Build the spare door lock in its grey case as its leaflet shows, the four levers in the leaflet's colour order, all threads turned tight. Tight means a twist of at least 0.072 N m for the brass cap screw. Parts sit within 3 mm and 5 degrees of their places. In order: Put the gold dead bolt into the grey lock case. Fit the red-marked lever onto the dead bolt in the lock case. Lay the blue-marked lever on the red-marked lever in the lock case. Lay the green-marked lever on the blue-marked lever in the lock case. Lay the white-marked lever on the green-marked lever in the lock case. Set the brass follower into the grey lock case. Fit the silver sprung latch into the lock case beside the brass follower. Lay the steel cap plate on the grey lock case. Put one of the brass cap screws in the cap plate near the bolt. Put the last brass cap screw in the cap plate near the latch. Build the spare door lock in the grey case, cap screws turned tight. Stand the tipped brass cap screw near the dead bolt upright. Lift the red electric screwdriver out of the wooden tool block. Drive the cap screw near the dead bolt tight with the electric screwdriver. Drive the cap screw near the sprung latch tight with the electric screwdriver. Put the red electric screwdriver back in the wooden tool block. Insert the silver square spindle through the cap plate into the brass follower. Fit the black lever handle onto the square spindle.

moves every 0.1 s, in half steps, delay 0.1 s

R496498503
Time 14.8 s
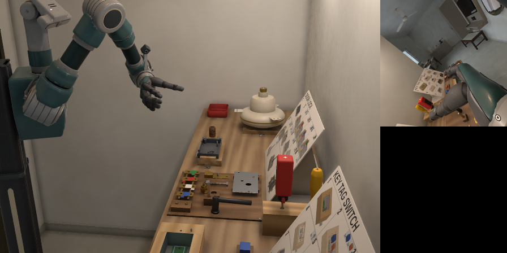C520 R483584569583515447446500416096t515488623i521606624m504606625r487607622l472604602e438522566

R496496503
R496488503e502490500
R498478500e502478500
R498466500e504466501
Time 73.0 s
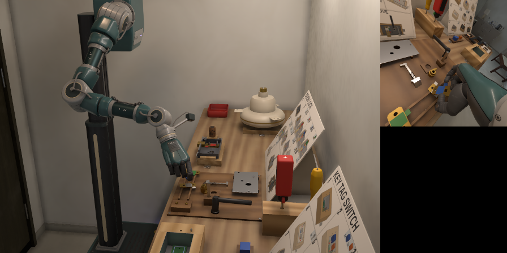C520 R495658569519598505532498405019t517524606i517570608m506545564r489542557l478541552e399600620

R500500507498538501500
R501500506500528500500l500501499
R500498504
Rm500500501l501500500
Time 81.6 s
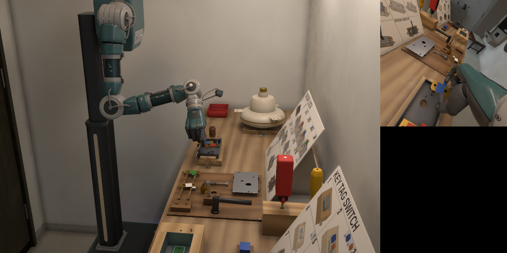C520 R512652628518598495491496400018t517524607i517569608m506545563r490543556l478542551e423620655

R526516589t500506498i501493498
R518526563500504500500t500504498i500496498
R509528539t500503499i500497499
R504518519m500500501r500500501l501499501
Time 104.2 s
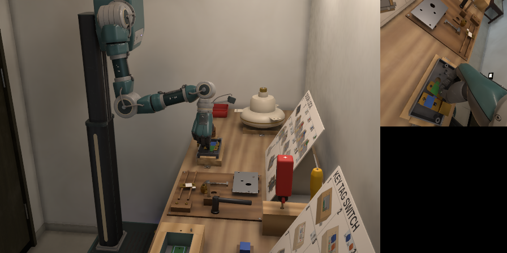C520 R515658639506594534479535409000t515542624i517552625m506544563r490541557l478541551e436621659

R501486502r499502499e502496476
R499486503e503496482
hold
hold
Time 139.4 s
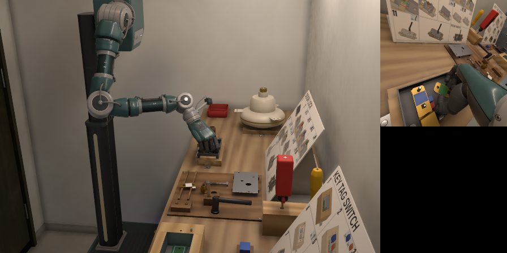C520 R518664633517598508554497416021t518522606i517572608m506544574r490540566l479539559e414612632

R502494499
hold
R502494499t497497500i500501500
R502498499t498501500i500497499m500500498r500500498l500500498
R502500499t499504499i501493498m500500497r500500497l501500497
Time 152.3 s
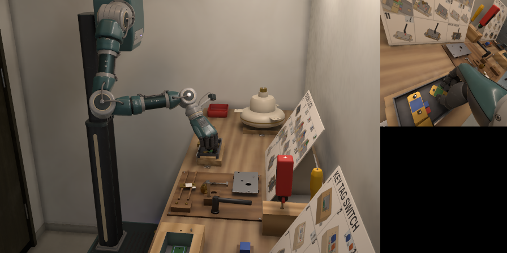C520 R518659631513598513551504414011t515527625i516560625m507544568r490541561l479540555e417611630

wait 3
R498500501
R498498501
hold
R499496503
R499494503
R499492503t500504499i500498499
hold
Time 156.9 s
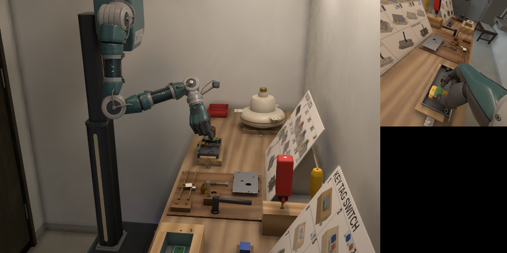C520 R519651646538592500490505401010t515527624i515561625m507544568r490541560l478540554e422621655

R498506504
R498504504
hold
hold
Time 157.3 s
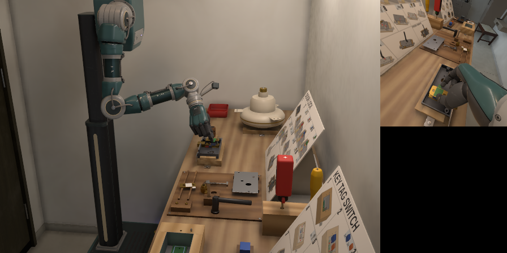C520 R519652646539592499490503401010t515527624i515561625m507544568r490541560l478540554e421621655

hold
R500502500501500502500
R501504502
R501504502
R499502503
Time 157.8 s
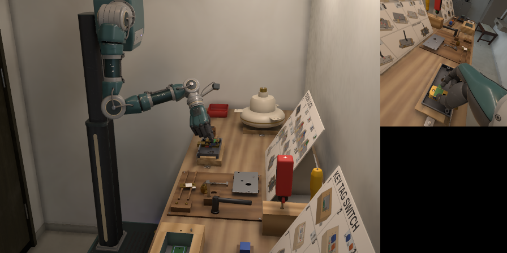C520 R519653646538592500490504401010t515527624i515561625m507544568r490541560l478540554e421621655

R497502502
R497504502
hold
hold
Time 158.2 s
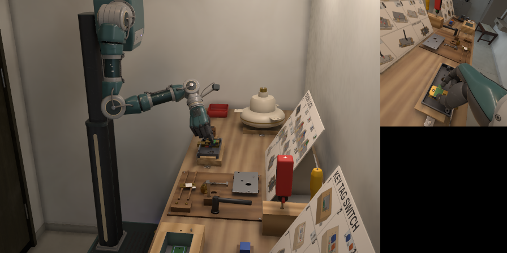C520 R519654646539592500490503401010t515528624i515561625m507544568r490541560l478540554e421621655

hold
R499502503
R498506504
R498508504
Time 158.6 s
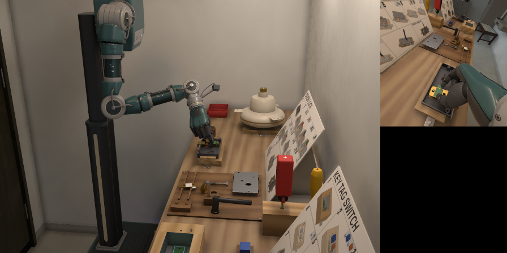C520 R519655646538592499490503401010t515528624i515561625m507544568r490541560l478540554e421621656

R498508504
R498506501i500498500m500499500
R498506501
R498504501
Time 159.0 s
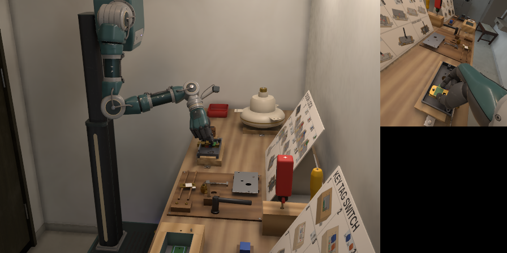C520 R519656646539592500490504401007t515529624i516558624m507544568r490541560l478540554e421621656

R498504501
hold
hold
hold
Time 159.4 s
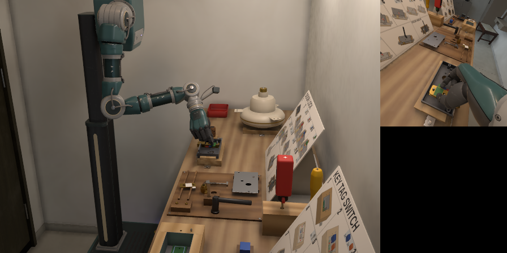C520 R519657646539592500490504401007t515529624i516558624m507543568r490541560l478540554e421621656

hold
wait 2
R497500499
hold
hold
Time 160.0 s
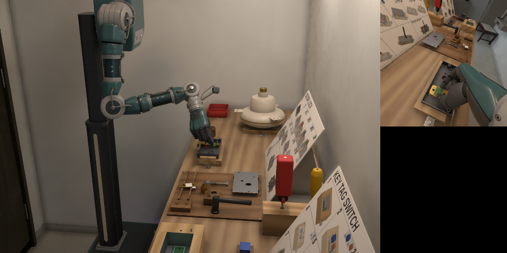C520 R519657646539592500490504401007t515528624i516557624m507543568r490541560l478540554e421621656

Rt500503499
hold
Ri500502500m500500501r500500501l500500501
Rt500501500i499506501m500500502r500500502l500500502
Rt500498500i499510501m499500505
Rt500497500i499510501m499500505r500500502l500500502
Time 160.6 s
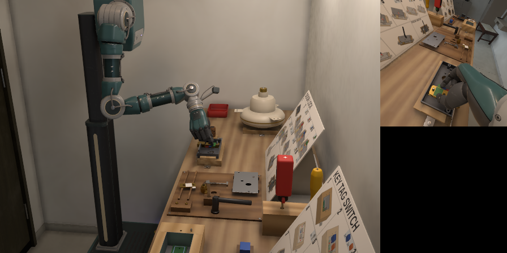C520 R519657646539592500490504401008t515528624i516559624m507543569r490541562l478540556e421621656

Rt500496500i499510501m500500504r500500502l500500502
Rt500498500i500504500m500500502
Rr500500502
Rl500500501
R499490503
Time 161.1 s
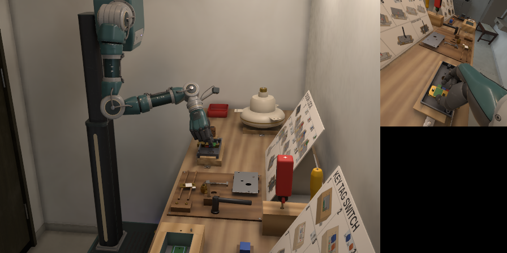C520 R519657646538592499490503401017t515525624i515569625m506543574r490541564l478540558e420621656

R499476503r500499501e508500493
R499464503r500499501l501499501e509500492
R499460503e510500494
R498466501e508498498
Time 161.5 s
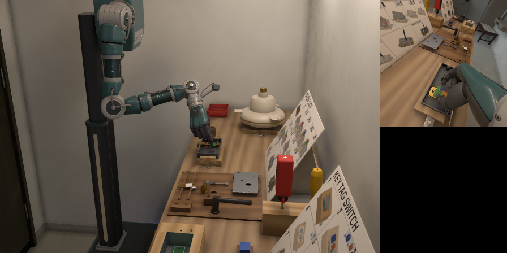C520 R519653646538592500490504401016t515525624i515569625m506543574r490540566l478540559e421621655

Re505498497
hold
R498500504
hold
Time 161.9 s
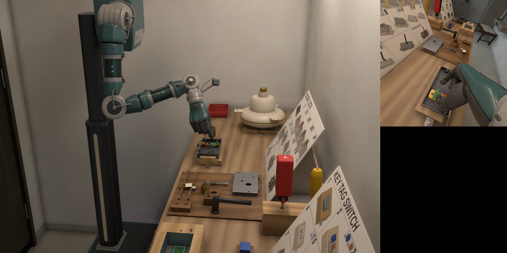C520 R519649646538592500490504401016t515525624i515569625m506543574r490540566l479539559e422621654

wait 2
Rt500499501i499502501
Rt500491502i499511502
Rt500478502i499522502
Rt500470499i500531498
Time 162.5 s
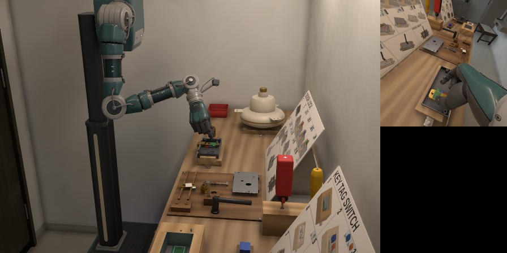C520 R519649646539592500490504401024t515520625i515575627m506543574r490540566l479539559e422621655

Rt500471497
Ri501515497
hold
hold
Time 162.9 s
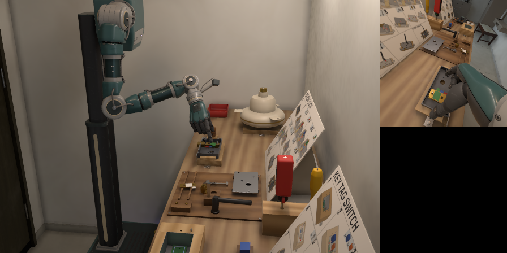C520 R519649646538592500490504401070t515489623i515604624m506543574r490540566l479539559e422621655

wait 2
R494480485499500503500t500505502i500489502
R489464465498498504500t500511501i500484500
R479464436494496506500t500511501i500484497
R471480413490496506500t500512500i500489490e471482441
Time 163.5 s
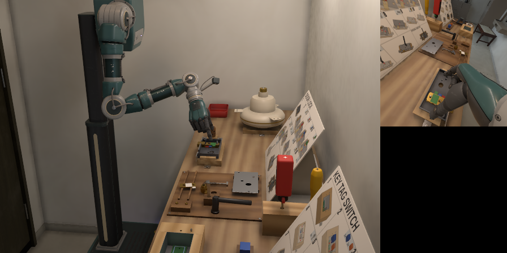C520 R518646643537593499491503400063t515491624i515595625m506543574r490540566l479539559e422620653

R464498398484498505500i500489483e460476435
R465510395481498504500i501489486e455474438
R466518397479498503500t500501497i501489492e455472445
R466520397480498505500t500504494i501490499e458470448
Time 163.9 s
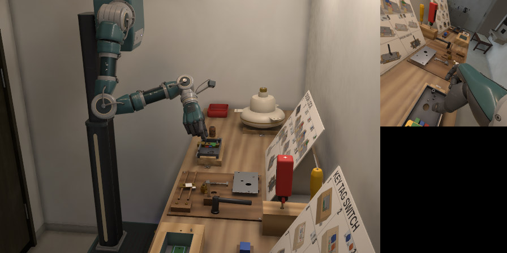C520 R511644623534594491493493400042t515504625i516578609m506543574r490540566l479539559e415616641

R465522395488496507500t501511486i501495500e459464445
R466524393500492512500t501511484i501496500e463458440
R467524390507490512500t500510487e468454440
R466526393511490512500t501509494e473454442
